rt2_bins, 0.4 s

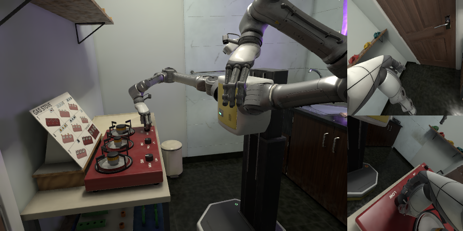R 538 -225 108, 0 0 -100, -21 98 0, 30, tips 15 27 134, 26 73 136, 7 73 136, -11 45 66. L 343 480 407, 0 0 -100, -71 -70 0, 104, tips 9 10 133, 25 -112 135, 6 -113 135, -11 -113 131. Base. Camera 645 1019 535, -21 -94 -28, -97 23 -4

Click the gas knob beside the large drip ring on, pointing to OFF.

0 121 128 186 128 128 128 157 127 121 129 128 135 129 128 134 129 128 128 131 128 128 128 128 128 128 0 128 128 128 128 128 128 128 128 128 128 128 128 128 128 128
